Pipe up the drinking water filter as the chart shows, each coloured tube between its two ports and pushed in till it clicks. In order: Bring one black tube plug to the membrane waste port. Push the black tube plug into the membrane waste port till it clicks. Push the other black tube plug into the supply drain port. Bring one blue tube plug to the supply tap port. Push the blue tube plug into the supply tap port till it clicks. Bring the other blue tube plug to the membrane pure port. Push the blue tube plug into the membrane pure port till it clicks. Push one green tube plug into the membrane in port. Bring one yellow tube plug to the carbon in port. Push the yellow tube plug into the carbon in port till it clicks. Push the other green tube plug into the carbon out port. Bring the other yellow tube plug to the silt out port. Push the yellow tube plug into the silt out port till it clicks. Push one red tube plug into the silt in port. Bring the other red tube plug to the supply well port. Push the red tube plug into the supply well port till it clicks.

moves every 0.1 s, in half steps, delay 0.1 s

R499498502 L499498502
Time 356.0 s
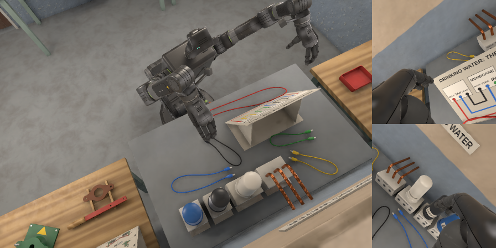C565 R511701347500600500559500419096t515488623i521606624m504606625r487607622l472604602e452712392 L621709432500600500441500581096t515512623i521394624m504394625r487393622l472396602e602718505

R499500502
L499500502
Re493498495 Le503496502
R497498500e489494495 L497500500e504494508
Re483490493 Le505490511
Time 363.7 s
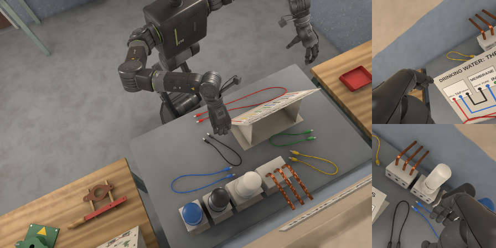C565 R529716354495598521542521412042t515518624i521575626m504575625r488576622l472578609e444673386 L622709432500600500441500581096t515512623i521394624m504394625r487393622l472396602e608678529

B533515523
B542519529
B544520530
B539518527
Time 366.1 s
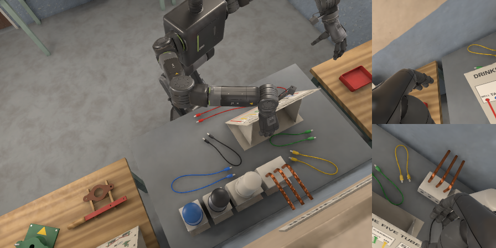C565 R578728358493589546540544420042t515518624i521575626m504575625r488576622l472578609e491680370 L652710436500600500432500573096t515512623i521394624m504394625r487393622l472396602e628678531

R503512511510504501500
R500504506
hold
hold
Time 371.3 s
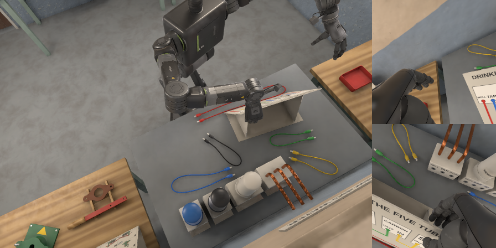C565 R572746381504585552524550416029t515524624i521569625m504568625r488569622l472569610e485684367 L652710436500600500432500573096t515512623i521394624m504394625r487393622l472396602e628678531

R501472487
R505448474
R506432464
R508436466
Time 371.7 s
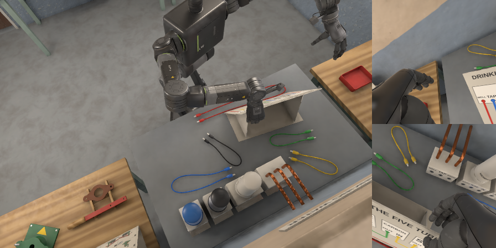C565 R573740378504585552524550416028t515525624i521569625m504568625r488569622l472571610e485683368 L652710436500600500432500573096t515512623i521394624m504394625r487393622l472396602e628678531

R505456477
hold
hold
hold
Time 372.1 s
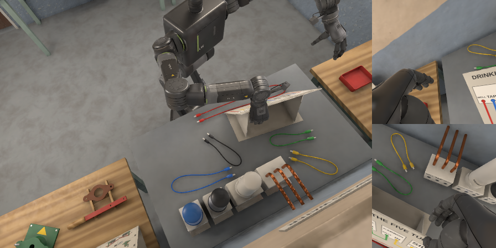C565 R574733374504585552524550417028t515525624i521569625m504568625r488569622l472571610e486680369 L652710436500600500432500573096t515512623i521394624m504394625r487393622l472396602e628678531

R480492495
R462484491e462488497
R430474486500500497500
R408470484500498497500
R392468483498498496500
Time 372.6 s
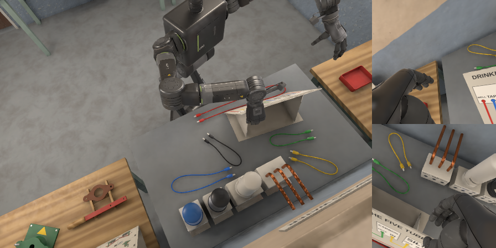C565 R568731373504586552524549416028t515525624i521569625m504568625r488569622l472571610e479679368 L652710436500600500432500573096t515512623i521394624m504394625r487393622l472396602e628678531

R389468483498498496500
R389470486498498496500
R392472489500498497500
R392474492500498497500e394516519
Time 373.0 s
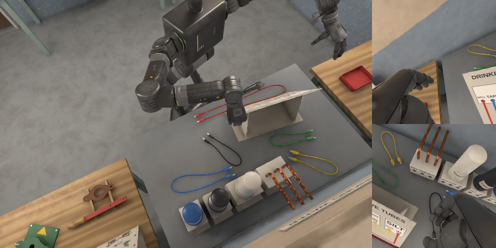C565 R547725369506586551526547416028t515525624i521569625m504568625r488569622l472571610e458681368 L652709436500600500432500573096t515512623i521394624m504394625r487393622l472396602e628678531

R389476492498500496500
R388478493498500496500
R388480493497500494500
R389480495497500494500
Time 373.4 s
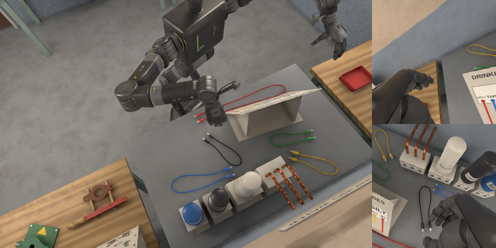C565 R526721368509586550528546416028t515525624i521569625m504568625r488569622l472571610e437685372 L652710436500600500432500573096t515512623i521394624m504394625r487393622l472396602e628678531

R387484495497500494500
R387486495497500497500
R389488495497500497500
R391490493496500496500
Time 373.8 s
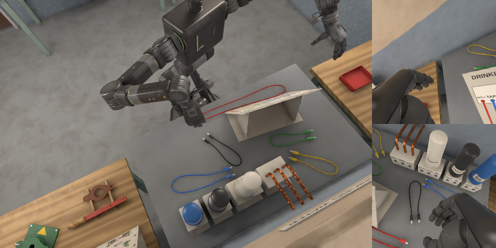C565 R505718366513587548529543415028t515525624i521569625m504568625r488569622l472571610e420696380 L652709436500600500432500573096t515512623i521394624m504394625r487393622l472396602e628678531

R394494493496502496500
R411498495
R436498498
R469498498499500501500
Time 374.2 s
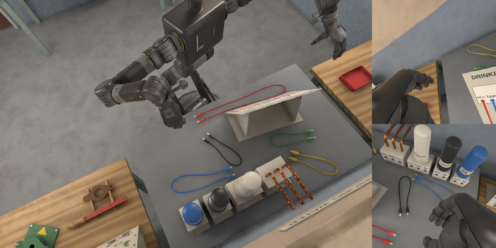C565 R484717365516588545530539413028t515525624i521569625m504568625r488569622l472571610e408707390 L652709436500600500432500573096t515512623i521394624m504394625r487393622l472396602e628678531

R490498499
hold
R501498501500500500500
R501498501
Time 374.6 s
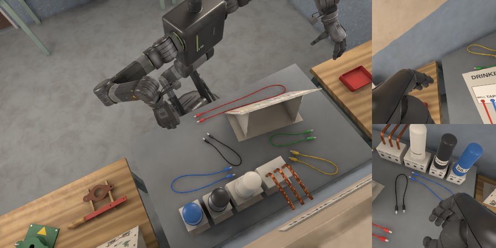C565 R480717365516588545529539413028t515525624i521569625m504568625r488569622l472571610e406709392 L652709436500600500432500573096t515512623i521394624m504394625r487393622l472396602e628678531

Lm500501500
Li498500500m500515500r500508501l500501501
Li496500500m500547485r500538496l502520507
Li495500500m501555465r502563471l505552498
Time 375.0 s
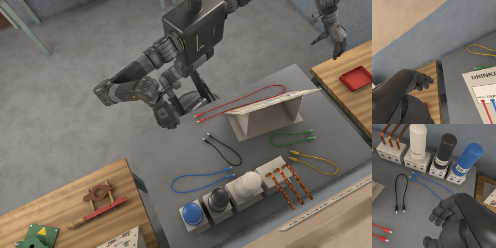C565 R480717365516588545529539413028t515525624i521569625m504568625r488569622l472571610e406709393 L652709436500600500432500573096t515512623i520394624m504404625r487399622l472397603e628678531

Lm502541453r502553450l507562471
Li498500500m502517465r502526452l505540452
Lr501504474l502513464
Ll500500483
